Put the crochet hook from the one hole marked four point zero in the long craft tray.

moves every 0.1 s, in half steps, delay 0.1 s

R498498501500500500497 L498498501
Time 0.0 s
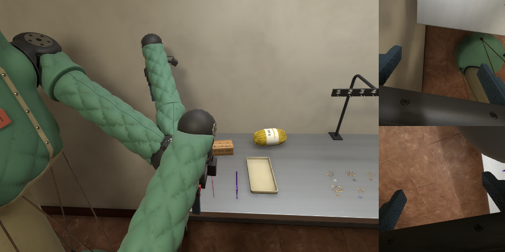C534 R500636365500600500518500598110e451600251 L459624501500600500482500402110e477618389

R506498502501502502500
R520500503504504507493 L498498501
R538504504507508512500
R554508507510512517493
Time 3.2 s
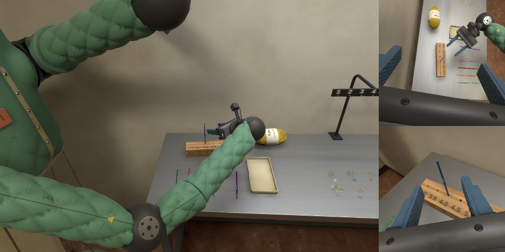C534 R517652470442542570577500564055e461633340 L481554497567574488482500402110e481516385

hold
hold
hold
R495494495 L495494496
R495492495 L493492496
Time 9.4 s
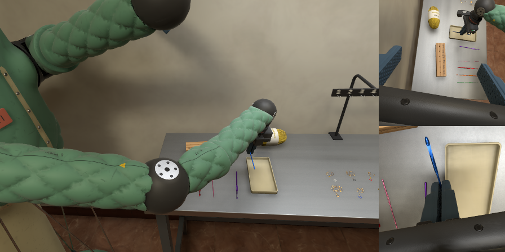C534 R555671446491599512599507509003e477598345 L481554497567574488482500402110e481515385

R530520467474510491500
R526516472477508492500
R518510480483506493500
R510504486489504495500
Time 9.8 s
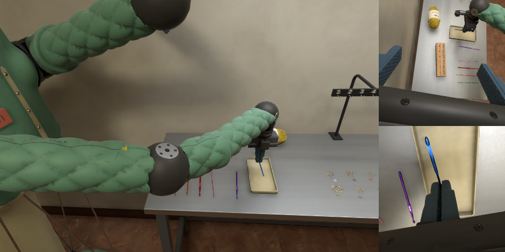C534 R562676439498600494600502501003e476595353 L481554497567574488482500402110e481515385

R502500492495502496500
hold
hold
hold
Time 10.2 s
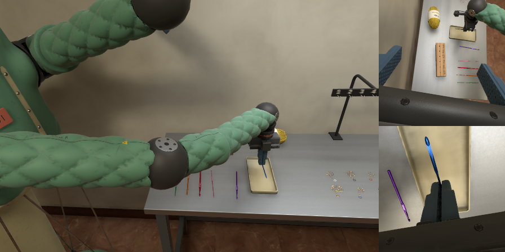C534 R563677438500599490600500500003e476595354 L481554497567574488482500402110e481515385

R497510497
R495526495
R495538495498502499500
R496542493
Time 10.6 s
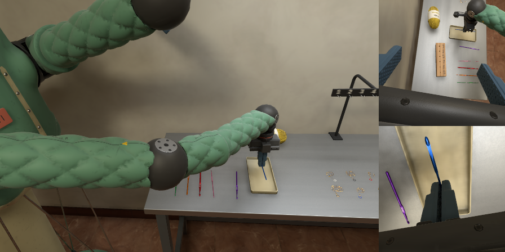C534 R563681438500599490600500500003e475598356 L481554497567574488482500402110e481515385

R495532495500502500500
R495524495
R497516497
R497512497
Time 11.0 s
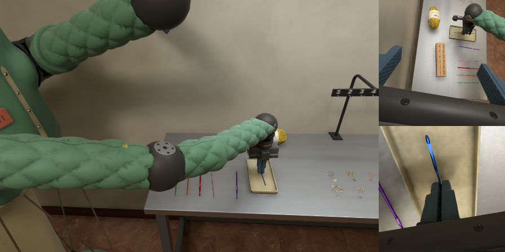C534 R563689437500599489600500498003e474601358 L481554497567574488482500402110e481515385

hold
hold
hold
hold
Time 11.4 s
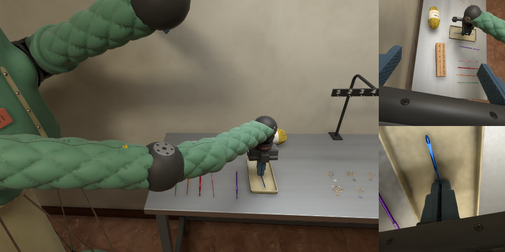C534 R563690437500599489600500498003e473602358 L481554497567574488482500402110e481515385

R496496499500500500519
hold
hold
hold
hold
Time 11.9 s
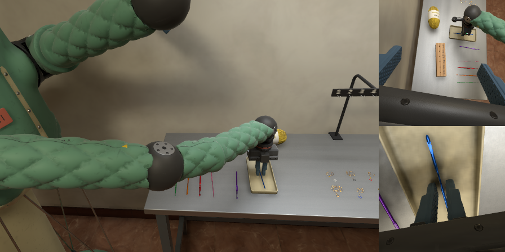C534 R563690437500599489600500498022e473602359 L481554497567574488482500402110e481515385

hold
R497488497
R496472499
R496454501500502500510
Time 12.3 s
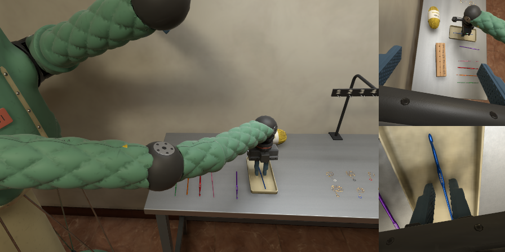C534 R563689437500599489600500498022e474601358 L481554497567574488482500402110e481515385

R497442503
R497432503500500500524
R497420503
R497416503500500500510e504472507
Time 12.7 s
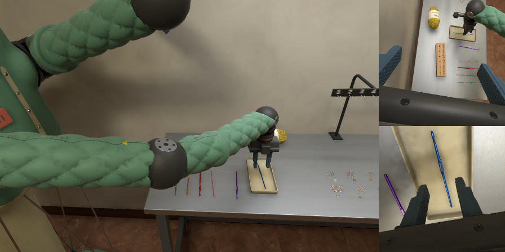C534 R563676438500599489600500498046e477593354 L481554497567574488482500402110e481515385

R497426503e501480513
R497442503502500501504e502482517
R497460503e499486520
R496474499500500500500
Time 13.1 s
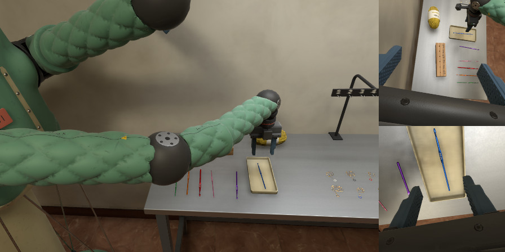C534 R563662439500599490600500498060e479588351 L481554497567574488482500402110e481515385

R494488498
hold
hold
hold
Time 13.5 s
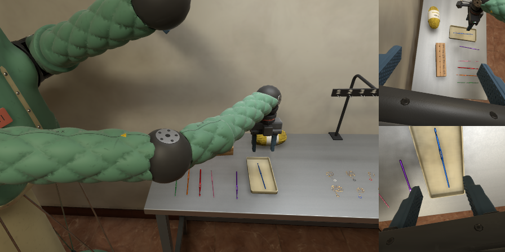C534 R563660439500599489600500498060e479588351 L481554497567574488482500402110e481515385

hold
hold
hold
hold
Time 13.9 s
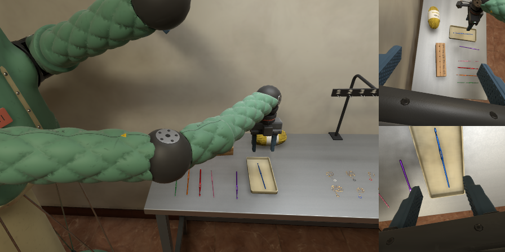C534 R563660439500599489600500498060e479588351 L481554497567574488482500402110e481515385

hold
hold
hold
hold
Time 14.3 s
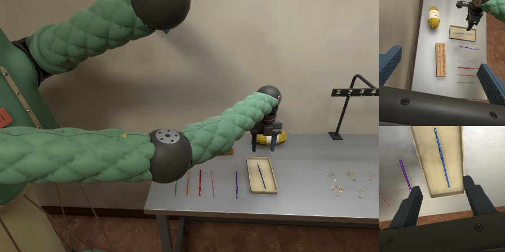C534 R563660439500599489600500498060e479588351 L481554497567574488482500402110e481515385

done
